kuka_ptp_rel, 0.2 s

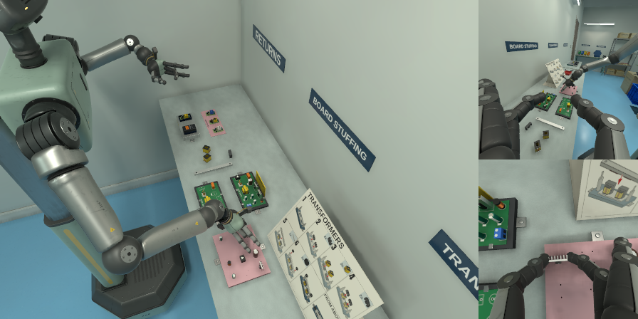R joints 17 47 -44 89 -24 -39 165, 572 -324 41, 53 0 -85, 0 -100 0, 25, tips 0 -23 145, 23 90 139, 0 20 146, -23 93 137. L joints -18 51 29 109 -69 44 123, 429 293 410, 33 -94 -9, -94 -33 -1, 39, tips 0 29 145, 23 -99 132, 0 -28 146, -23 -99 132. Torso joints 909. Base. Camera 346 -901 1125, 22 64 -73, 94 -33 0

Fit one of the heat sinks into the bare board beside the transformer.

R: PTP_REL {A1 -0.02, A2 0.12, A3 0.15, A4 0.27, A5 -0.25, A6 -0.13, A7 0.18}
R: GRIP(10.1)
R: SET_index({index_x 0.0, index_y -1.2, index_z 0.8})
R: SET_ring({ring_x 0.0, ring_y -1.2, ring_z 0.6})
L: GRIP(39.5)
